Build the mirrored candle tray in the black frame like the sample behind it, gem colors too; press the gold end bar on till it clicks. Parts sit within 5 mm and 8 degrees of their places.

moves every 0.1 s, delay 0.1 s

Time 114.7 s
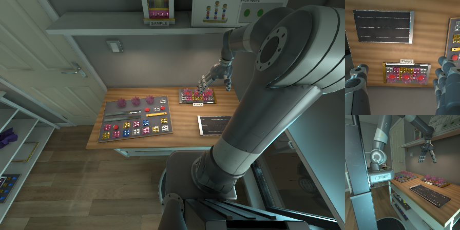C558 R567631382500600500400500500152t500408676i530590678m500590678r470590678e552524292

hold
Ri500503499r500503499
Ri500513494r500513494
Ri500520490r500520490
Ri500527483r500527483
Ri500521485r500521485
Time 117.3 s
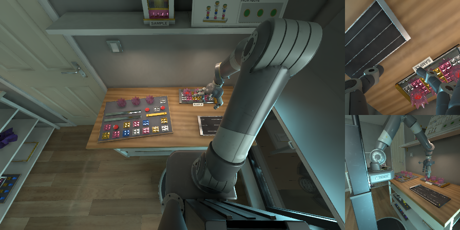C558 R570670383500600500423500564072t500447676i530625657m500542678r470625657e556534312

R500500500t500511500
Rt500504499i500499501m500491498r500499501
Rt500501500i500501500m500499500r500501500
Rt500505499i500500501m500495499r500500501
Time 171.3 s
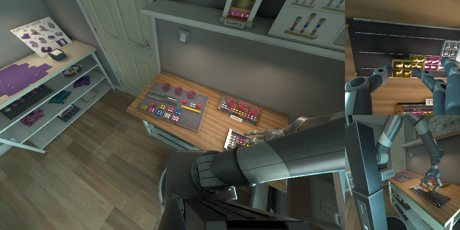C558 R651688309492600504411492545042t500466676i530595677m500531678r470595676e604542271

R513511493
R505510497
hold
hold
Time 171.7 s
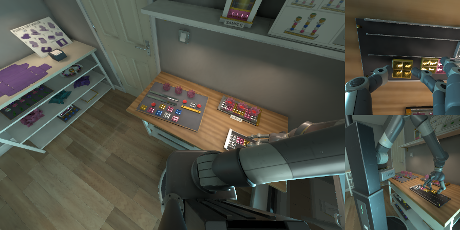C558 R655691307492600504411492546042t500466676i530595677m500531678r470595676e608545270

hold
hold
R499505501
R499510502500501500500
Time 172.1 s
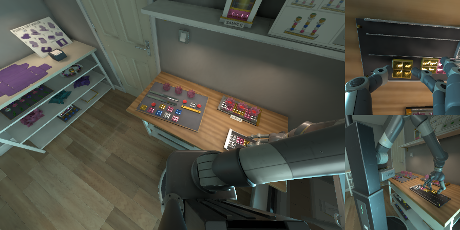C558 R655692307493600504411492546042t500466676i530595677m500531678r470595676e609546271

R499511501
R500508500
R500506500
R500504500
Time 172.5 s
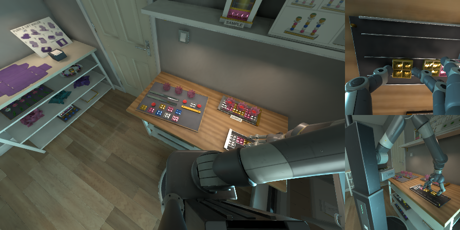C558 R654696307493600504412492546042t500466676i530595677m500531678r470595676e611548272

R500502500
hold
hold
R500500500501500501500t500506499m500491498
R500499499501500502500t500499500m500499500
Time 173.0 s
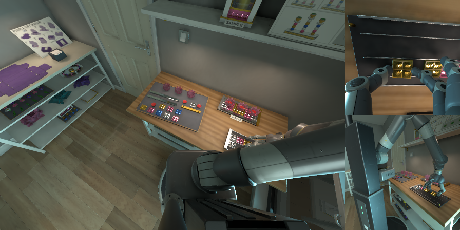C558 R654697307493600504412492546042t500466676i530595677m500531678r470595676e611548271

R501499499501500503500t500498500m500501500
R501499500502501503500t500497500m500502500
R500499499502501504500t500497500m500503500
R500498499502501504500t500495500i500509496m500506500r500508496
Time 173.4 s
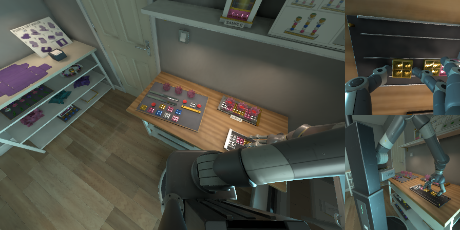C558 R655696307488599506413487547047t500463676i530595677m500533678r470595676e613550268

R496499503502500503500t500495500i500517491r500519490
R490500506501500501500i500517490r500520488
R485500508i500514490r500518488
R484500508i500513491r500512491
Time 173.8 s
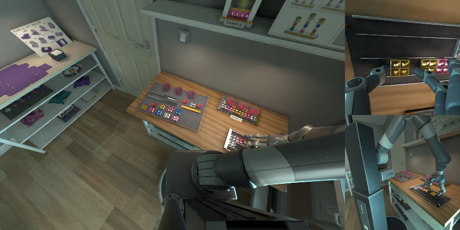C558 R652696308485599508413483547057t500458676i530611668m500539678r470613666e612549268

R487500507i500511491r500508493
R490500505t500501500i500508494r500504496
Ri500505496
R498500501
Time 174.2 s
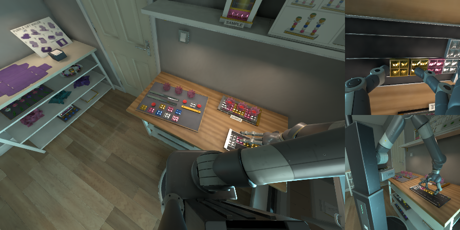C558 R647696311485599508413483547057t500458676i530624658m500539678r470623658e611548270

Rr500501499
hold
R500499500t500500499m500501500
R500491500
R498483501t500499500
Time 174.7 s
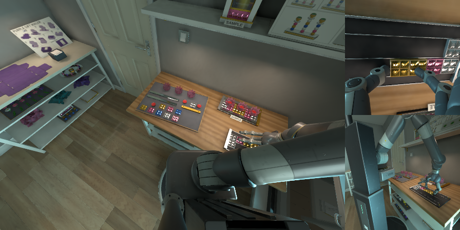C558 R646695311485599508413483547057t500459676i530625657m500539678r470624657e610547269

R488480506
R477481512499499499500
R465486517
R456491521499499499500
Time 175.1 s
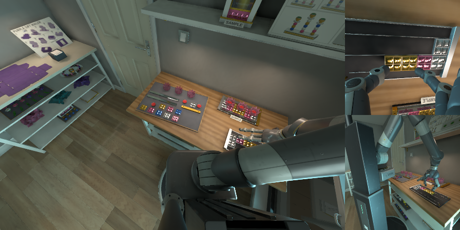C558 R639687315486599507413485547058t500458676i530625657m500539678r470624657e601539271

R453496523499499499500
R452498524499499499500
R451499523500498499500
R451500523500498499500
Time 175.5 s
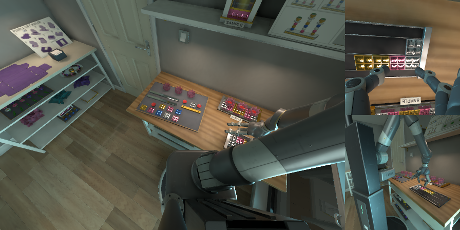C558 R618685325488599506412487545058t500458676i530625657m500540678r470624657e591534279

R451500522499499499500
R451500522499499499500
R451500522500499499500
R451500521500499499500
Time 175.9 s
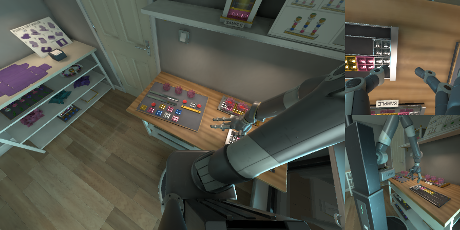C558 R596685334491599504411490544058t500458676i530625657m500540678r470624657e581530287

R451500521499498499500
R451500521499498499500
R450500520500499499500
R450500520500499499500
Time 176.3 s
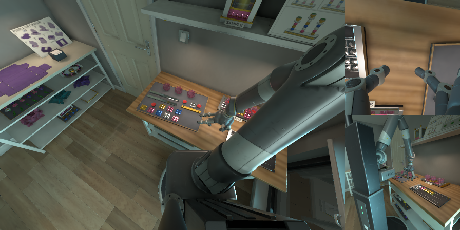C558 R574685344493600503410493542058t500458676i530625657m500540678r470624657e570529296

R451500520500499499500
R451500520500498499500
R450500519499498499500
R449500519
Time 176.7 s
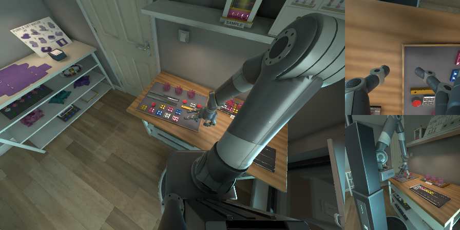C558 R552685352496600502409496540058t500458676i530625657m500540678r470624657e558530304

R449500519500499499500
R450500518500499499500
R450500518500499499500
R451500518500498499500
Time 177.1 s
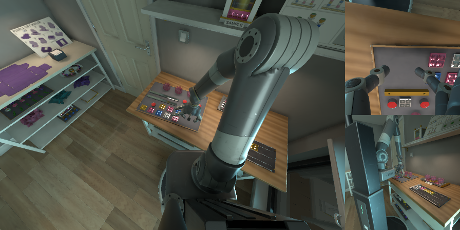C558 R529685361498600501408498539058t500458676i530625657m500540678r470624657e547532312

R455501515
R462503513500499500500
R475507509
R486510505500500500500
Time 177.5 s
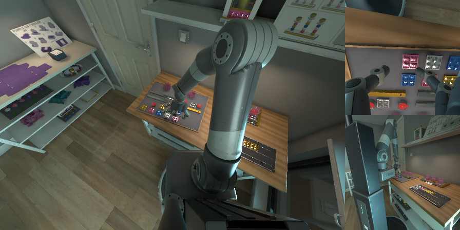C558 R510686367500600500407500538058t500458676i530625657m500540678r470624657e539536319

R494507502
R499502500500499500500
hold
hold
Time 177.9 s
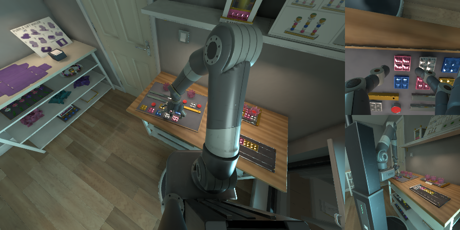C558 R508689368500600500407500537058t500458676i530625657m500540678r470624657e537538320

R500505500
R501512500
R501516500
R501517500
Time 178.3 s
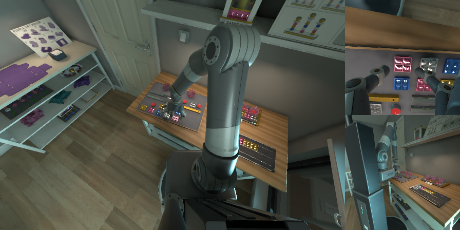C558 R508692368500600500407500537058t500458676i530625657m500540678r470624657e536540323

R501514500
R501510499
R500505499
hold
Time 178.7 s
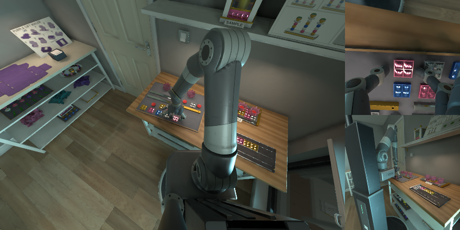C558 R508698368500600500407500537058t500458676i530625657m500540678r470624657e535543326

hold
hold
Rt500505500m500495500
hold
Rt500505500
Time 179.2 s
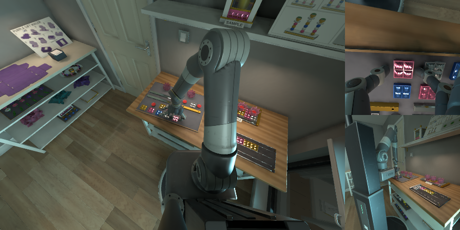C558 R508698368500600500407500537054t500461676i530625657m500538678r470624657e535543326

Rt500505500m500495500
Rt500505500m500495500
Rt500505500m500495500
Rt500505500m500494500
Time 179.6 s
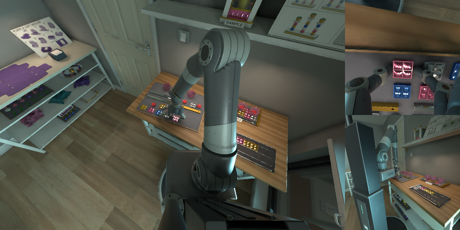C558 R508698368500600500407500537046t500466676i530625657m500535678r470624657e535543326

Rt500501500m500498500
Rt500504499i500498502m500491498r500498502
R501501500500501500500t500508497i500494505m500484495r500495504
Rt500511496i500491507m500480494r500493506
R500500500500500500500t500511497i500492506m500482495r500492506
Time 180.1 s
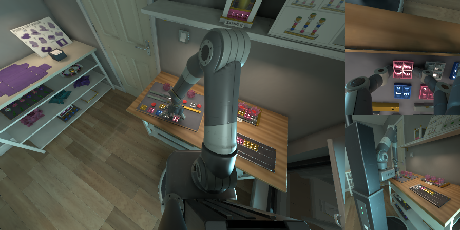C558 R509698367500600500407500538042t500467675i530619662m500532678r470620660e535543326

R500495501t500512497i500492506m500482495r500492506
R500487501i500492505r500492506
R506481499i500492505r500492505
R516479496i500492505r500492505
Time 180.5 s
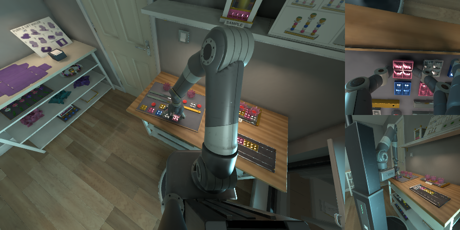C558 R510693367500600500407500537042t500467675i530609669m500532678r470610667e537540323

R530482493500501501500i500492505r500492505
R542488491i500492505r500492504
R548493488500501501500i500492504r500492504
R551497486500502501500r500493504
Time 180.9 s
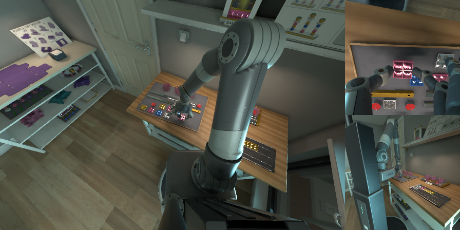C558 R526687364498600501408498539042t500467675i530600674m500532678r470600673e548534315

R552499484
R551500483500501500500i500497501r500496502
R550499482500502500500
R550500480500502501500
